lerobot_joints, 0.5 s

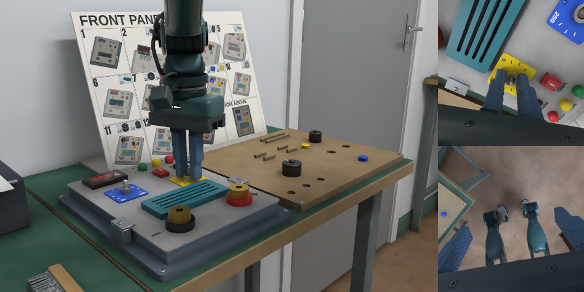R joints 113 26 -91 99 -68 95 -105, 412 -63 270, 0 0 -100, 0 -100 0, 110. L joints 41 106 -69 107 95 -62 -37, 278 541 36, 0 -1 -100, 63 77 -1, 17. Torso joints 366. Base. Camera -338 581 269, 94 -14 -30, -15 -99 -1
{"right_j1.pos": 113.3, "right_j2.pos": 25.6, "right_j3.pos": -91.1, "right_j4.pos": 99.4, "right_j5.pos": -67.8, "right_j6.pos": 95.3, "right_j7.pos": -105.4, "right_grip.pos": 100, "left_j1.pos": 41.4, "left_j2.pos": 105.6, "left_j3.pos": -68.5, "left_j4.pos": 106.6, "left_j5.pos": 95.1, "left_j6.pos": -62.0, "left_j7.pos": -37.3, "left_grip.pos": 15, "t1.pos": 366.1, "forward.pos": 0.0, "left.pos": 0.0, "turn_left.pos": 0.0}

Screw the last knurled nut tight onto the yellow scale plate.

{"right_j1.pos": 113.2, "right_j2.pos": 25.7, "right_j3.pos": -91.1, "right_j4.pos": 99.5, "right_j5.pos": -67.9, "right_j6.pos": 95.3, "right_j7.pos": -105.4, "right_grip.pos": 100, "left_j1.pos": 43.9, "left_j2.pos": 105.2, "left_j3.pos": -70.3, "left_j4.pos": 106.7, "left_j5.pos": 93.9, "left_j6.pos": -62.9, "left_j7.pos": -99.5, "left_grip.pos": 0, "t1.pos": 366.8, "forward.pos": -0.1, "left.pos": -0.1, "turn_left.pos": 0.0}
